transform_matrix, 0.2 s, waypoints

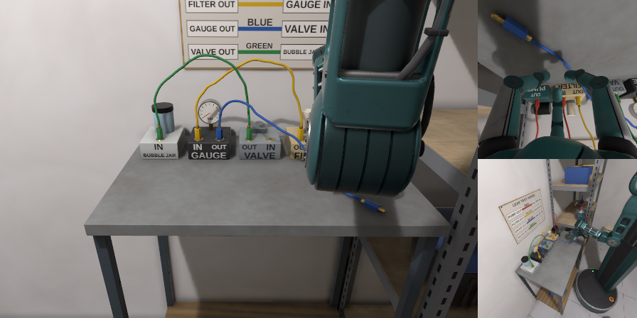R 254 -318 74, 34 -35 -87, 94 22 27, 29, tips 0 -23 153, 19 11 153, -20 11 153. Base. Camera -38 253 384, 66 -61 -45, -68 -73 0
matrix: -0.095 0.936 0.339 0.254 0.909 0.220 -0.353 -0.318 -0.405 0.275 -0.872 0.074; gripper: 0.029; thumb: 0.000 -0.023 0.153; index: 0.019 0.011 0.153; middle: -0.020 0.011 0.153
base: 0.000 0.000 0.000

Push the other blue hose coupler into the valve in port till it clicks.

matrix: -0.294 0.937 0.189 0.227 0.886 0.341 -0.314 -0.324 -0.359 0.075 -0.930 0.069; thumb: 0.000 -0.024 0.153
